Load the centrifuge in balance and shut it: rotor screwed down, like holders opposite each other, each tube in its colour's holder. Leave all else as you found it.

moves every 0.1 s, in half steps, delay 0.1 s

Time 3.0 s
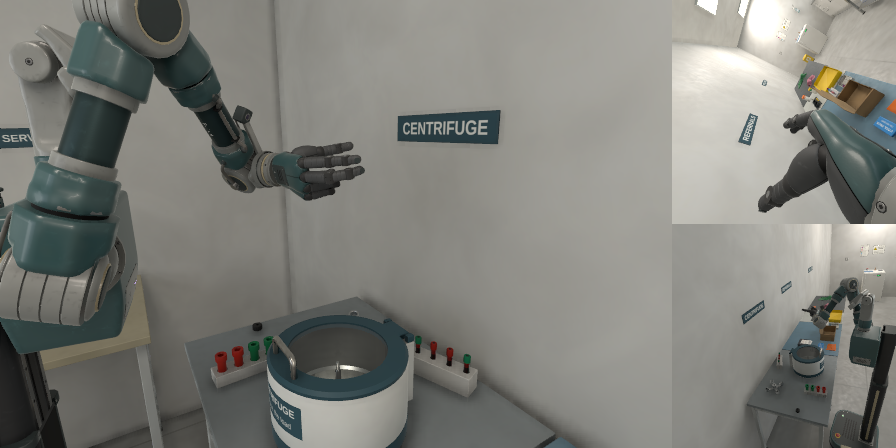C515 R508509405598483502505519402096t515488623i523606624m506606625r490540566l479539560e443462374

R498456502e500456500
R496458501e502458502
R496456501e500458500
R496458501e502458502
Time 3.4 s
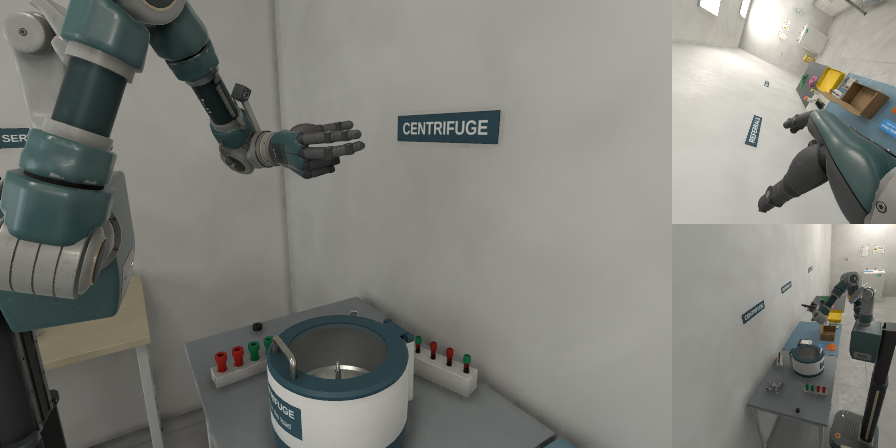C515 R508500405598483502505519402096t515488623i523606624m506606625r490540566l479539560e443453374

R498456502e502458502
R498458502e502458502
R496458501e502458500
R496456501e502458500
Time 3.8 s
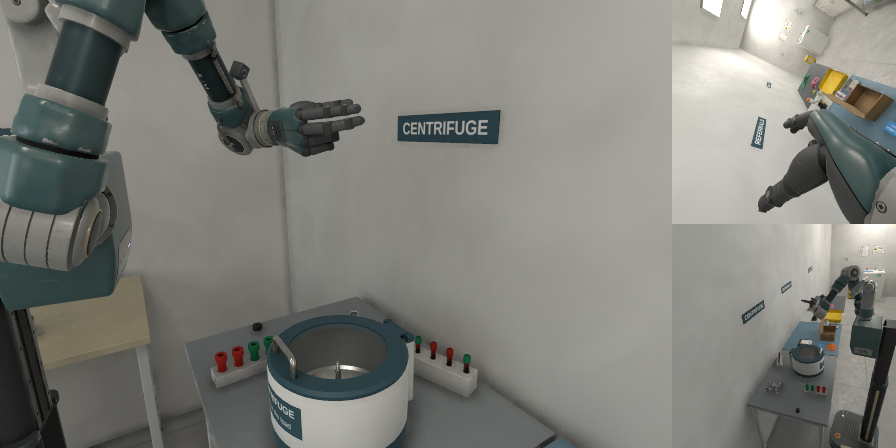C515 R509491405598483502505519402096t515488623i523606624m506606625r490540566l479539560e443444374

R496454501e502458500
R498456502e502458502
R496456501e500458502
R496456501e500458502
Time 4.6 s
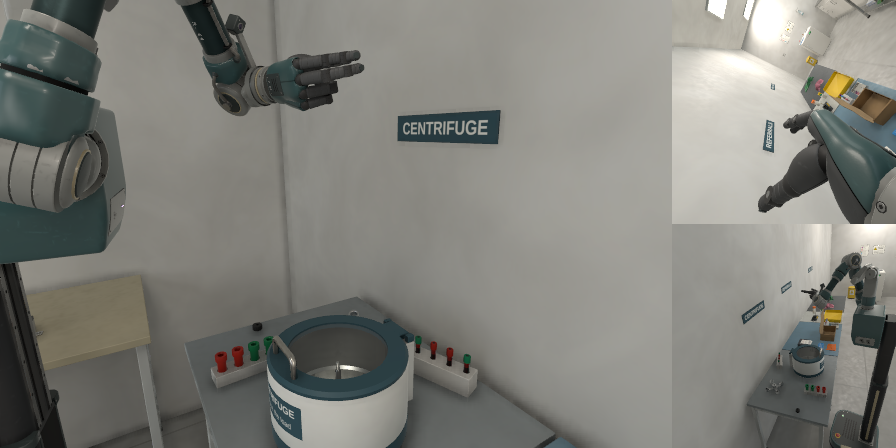C515 R508474405598483502505519402096t515488623i523606624m506606625r490540566l479539560e444426374

R495488503e502488502
hold
hold
hold
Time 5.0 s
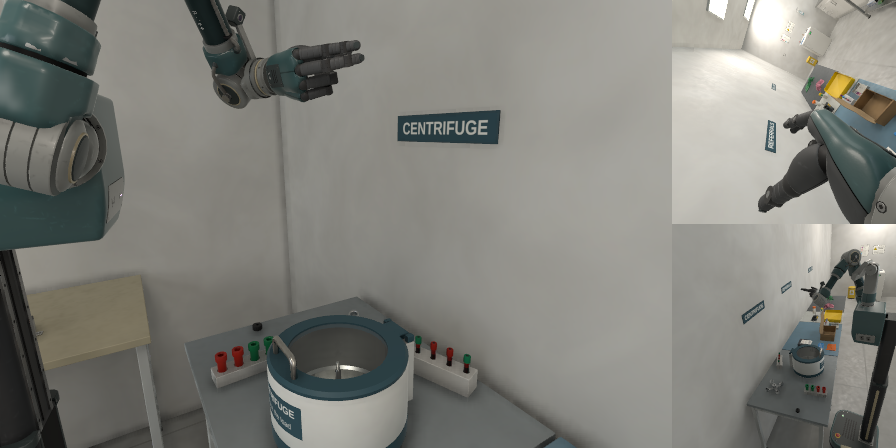C515 R509472405598483502505519402096t515488623i523606624m506606625r490540566l479539560e444424375

hold
hold
B498505502
B495515506
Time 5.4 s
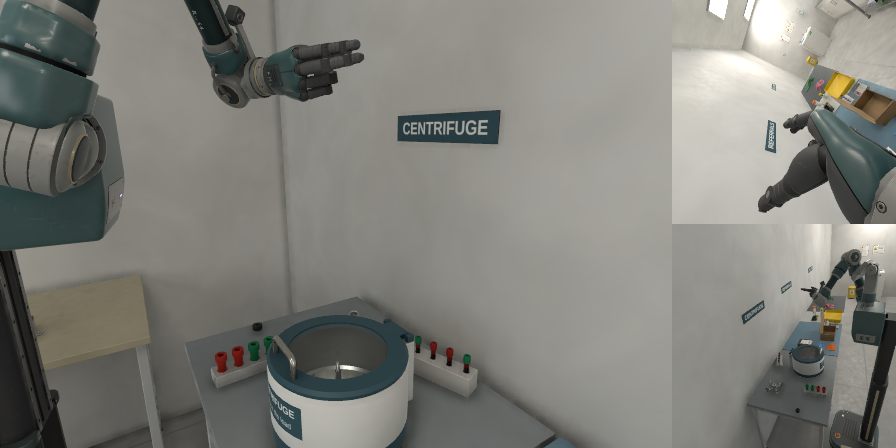C515 R508472405598483502505519402096t515488623i523606624m506606625r490540566l479539560e444424375

B491528510
B487539514
B484548517
B481554520
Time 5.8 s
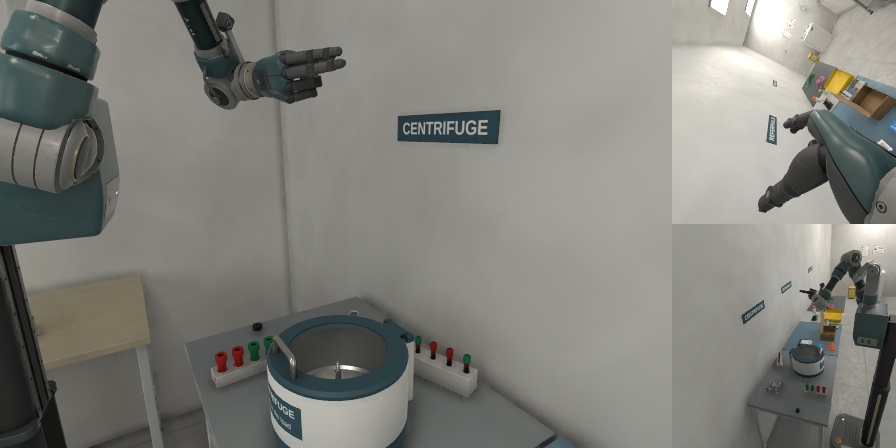C515 R498472423598482506509519402096t515488623i523606624m506606625r490540566l479539560e434424390

B480558522
B479559522
B480558521
B482554520
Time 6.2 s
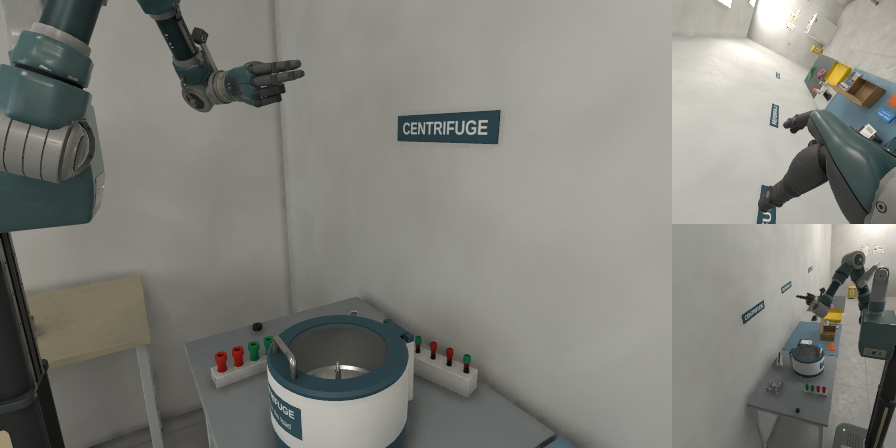C515 R479472449598482512515519403096t515488623i523606624m506606625r490540566l479539560e418424412

B484547518
B487539515
B490529510
B494517506
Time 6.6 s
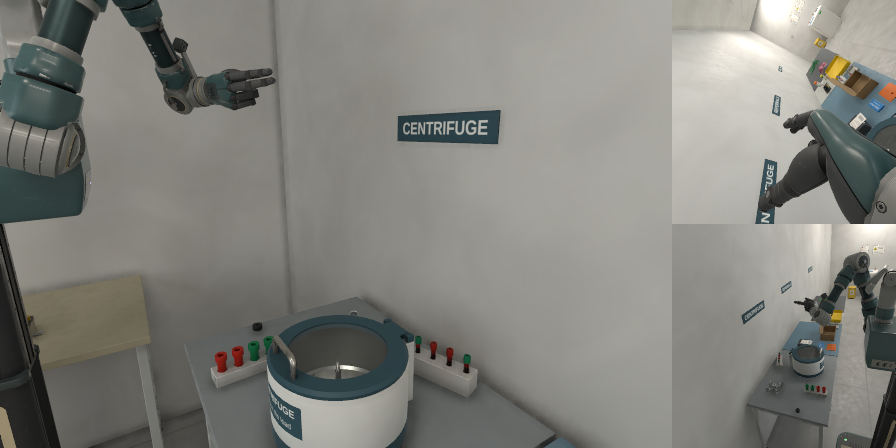C515 R464472469597482516519519404096t515488623i523606624m506606625r490540566l479539560e406424428

hold
hold
hold
hold
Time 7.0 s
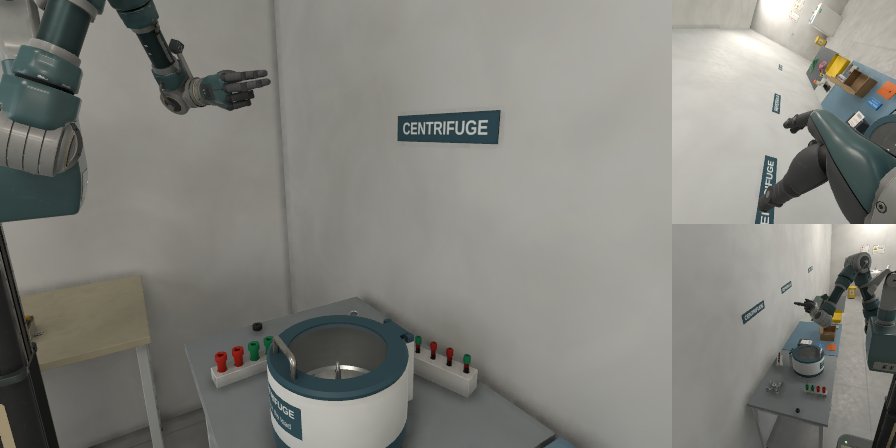C515 R464472468597483516520519404096t515488623i523606624m506606625r490540566l479539560e405424429

hold
hold
hold
hold
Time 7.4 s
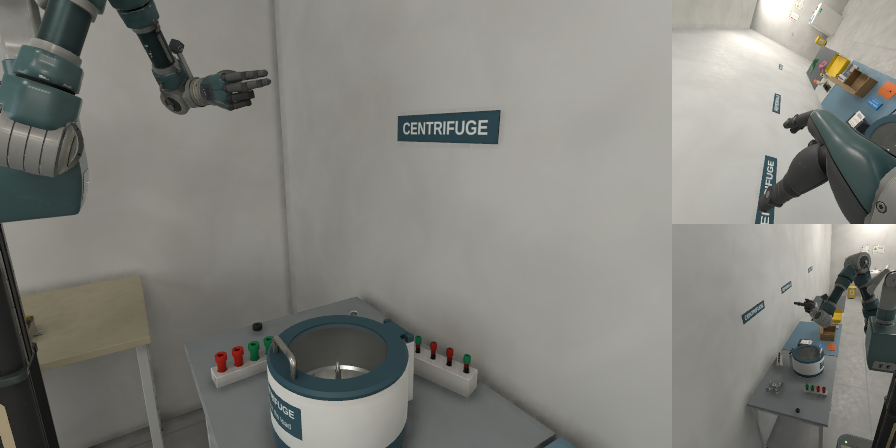C515 R463472469597482517520519404096t515488623i523606624m506606625r490540566l479539560e404424429

hold
hold
hold
R496502501
R497508501503500505500
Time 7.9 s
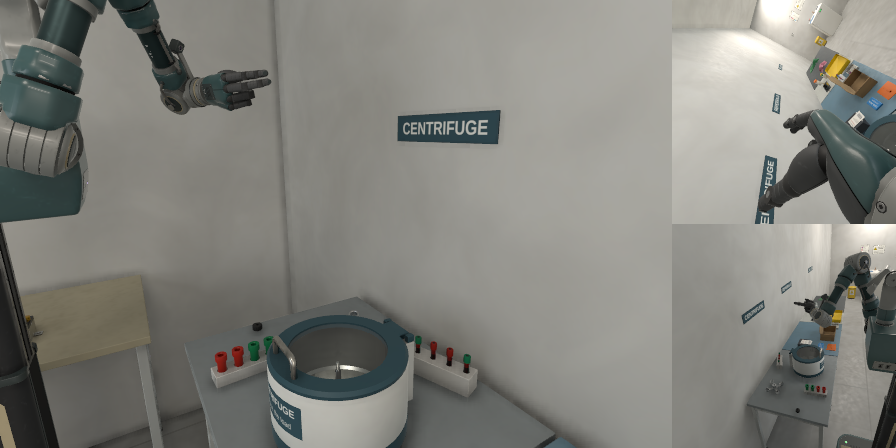C515 R464472469597483516520519404096t515488623i523606624m506606625r490540566l479539560e404424429

R503522503506502514500
R508538502512504523500
R510556501516506530500e554520488
R510570501517508539500e569526482
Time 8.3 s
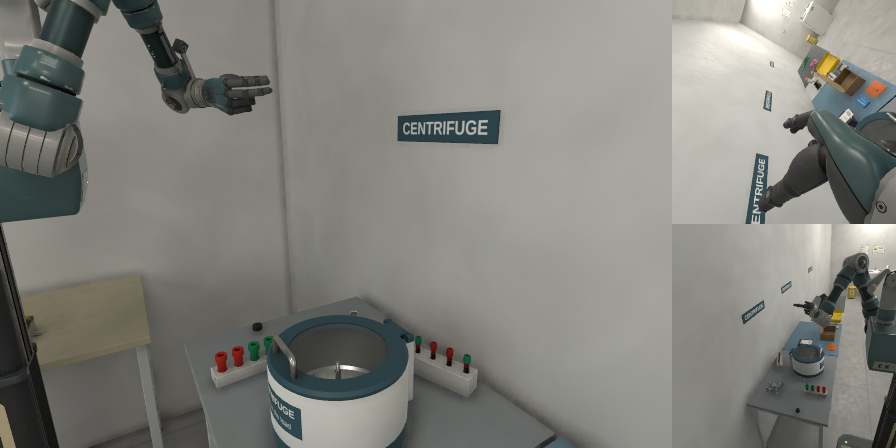C515 R465479469599493514515527405096t515488623i523606624m506606625r490540566l479539560e411427428

R508582502520510548500e578534479
R503592503527512555500e584542474
R494602505531516562500e590554468
R488606505533520569500e594566462
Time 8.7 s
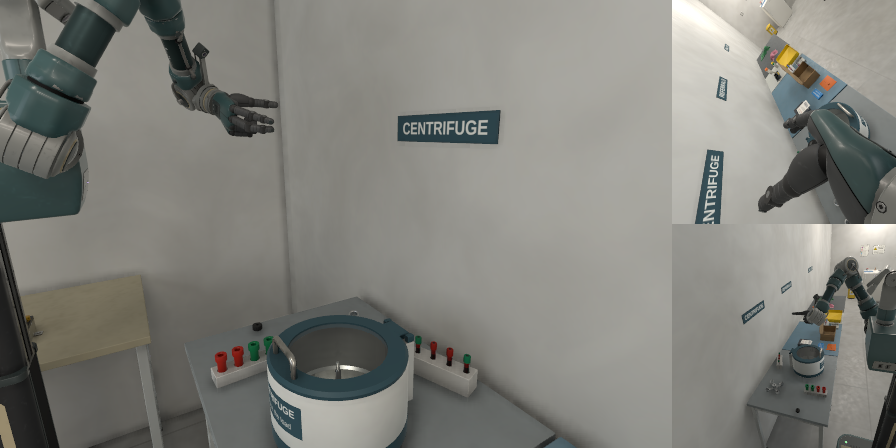C515 R467498469596527508495545411096t515488623i523606624m506606625r490540566l479539560e428435422

R479608506533524573500e595578457
R472604508537528577500e593590450
R465596510540532580500e587600444
R463584509540538580500e579610435
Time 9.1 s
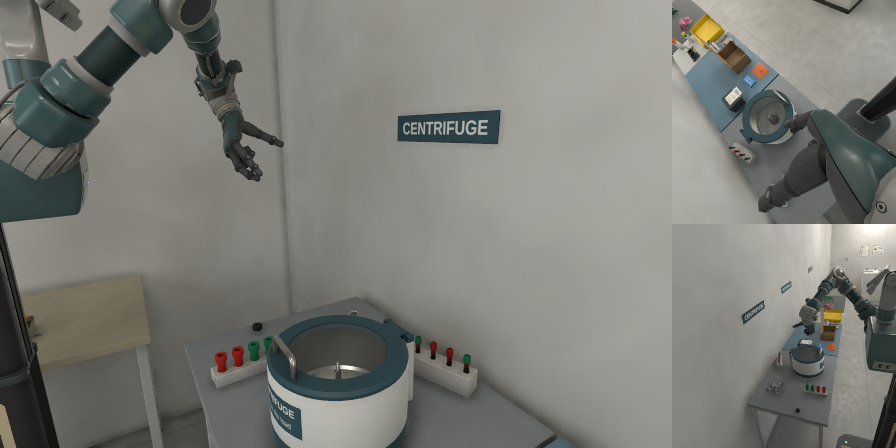C515 R462522471570571505452552429096t515488623i523606624m506606625r490540566l479539560e447453412

R468570509540544580500e567616429
R475556507542548580500e552620422
R486544504540552578500e539622418
R503532499539556575500e523616415
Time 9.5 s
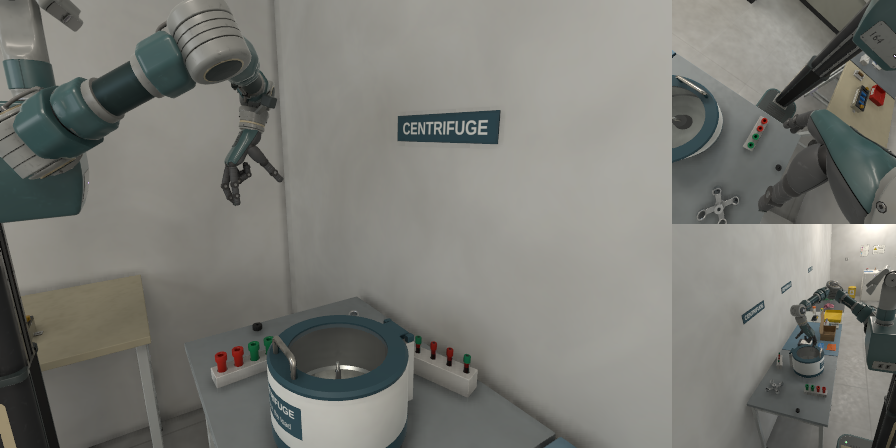C515 R454537473523596515410527465096t515488623i523606624m506606625r490540566l479539560e459477397

R519522491537560570500e507610412
R535516484534560565500e494598414
R547514471530560558500e482584417
R558512462526560550500e473574418
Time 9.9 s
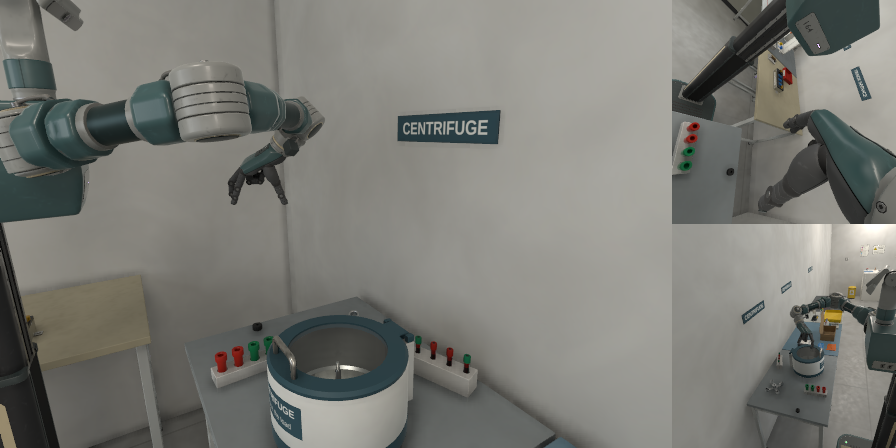C515 R458541471486591538402481508096t515488623i523606624m506606625r490540566l479539560e458497379

R566512452523560545500e466562422
R568512444519556540500e465550432
R566510437517552533500e463540438
R560510437512546527500e461532444
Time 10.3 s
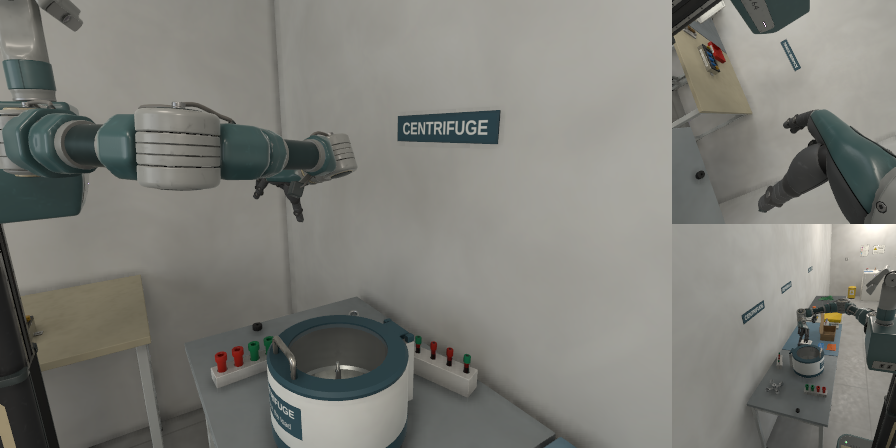C515 R472543461479578559424449540096t515488623i523606624m506606625r490540566l479539560e450508364

R553510439510540522500
R544508447507534517500
R535506456507528513500
R523502467504520508500
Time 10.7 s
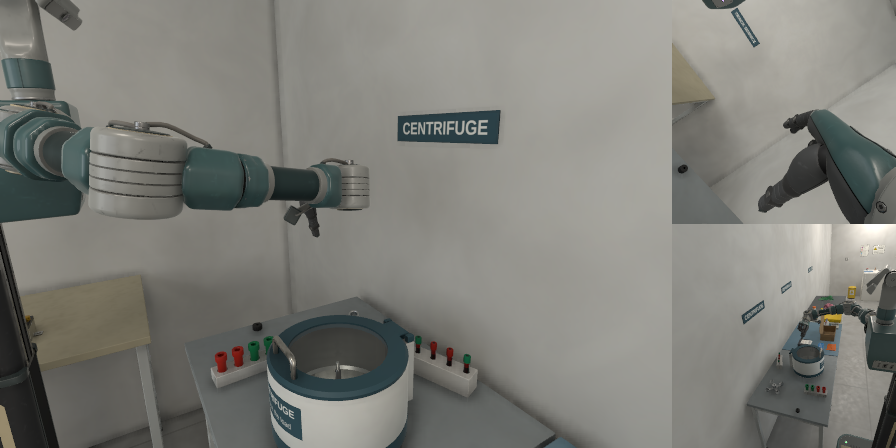C515 R484545450486570570447435555096t515488623i523606624m506606625r490540566l479539560e444511355

R510500480501510503500
R502500492500504500500
hold
hold
